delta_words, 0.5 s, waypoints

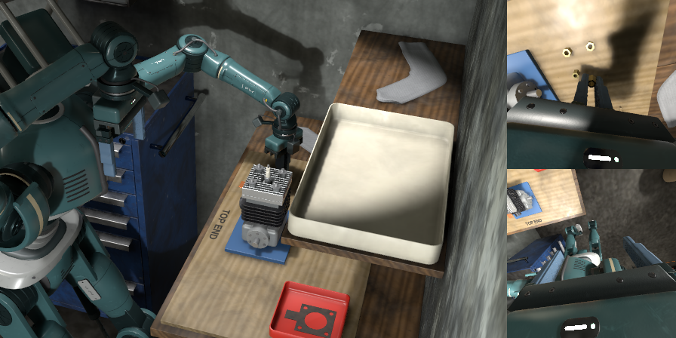R -209 713 1006, 0 100 0, -29 0 -96, 110. L 118 1165 1570, 1 100 -1, 68 0 73, 13. Base. Camera 1240, 2 60 80, 100 -3 0

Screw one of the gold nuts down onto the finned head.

R right 1 L left 22 up 68 near 50 tipnear 1 ccw 56 tipleft 1 close 12 B500500500
